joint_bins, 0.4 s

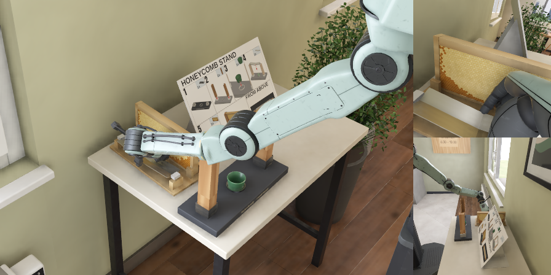R joints -3 37 35 -48 -70 132, 737 -120 44, 38 -13 -91, -25 -97 4, 33, tips 20 20 149, 20 90 150, 8 52 86, -13 48 76. Torso joints 735. Base. Camera -91 1030 1233, 37 -69 -61, -86 -51 5

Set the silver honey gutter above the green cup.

128 117 170 135 107 105 39 128 129 128 128 127 128 128 128 125 128 128 126 128 128 128 128
